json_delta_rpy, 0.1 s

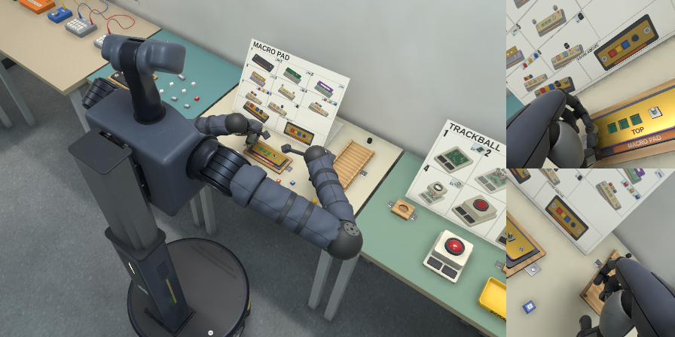R 443 -297 72, 0 0 -100, 97 22 0, 32, tips 15 14 108, 16 79 109, 6 43 74, -10 40 66, -21 39 59. L 452 -29 32, 0 1 -100, -98 -17 0, 4, tips 18 -33 106, 18 -59 108, 6 -45 62, -10 -43 56, -22 -41 51. Base. Camera -413 -671 1236, 50 37 -78, 59 -80 -1

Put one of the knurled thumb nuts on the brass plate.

{"left": {"position": {"x": -0.3, "y": 0.1, "z": -1.2}, "rotation": {"roll": 0.0, "pitch": 0.0, "yaw": 0.4}, "grip": 0.00}}
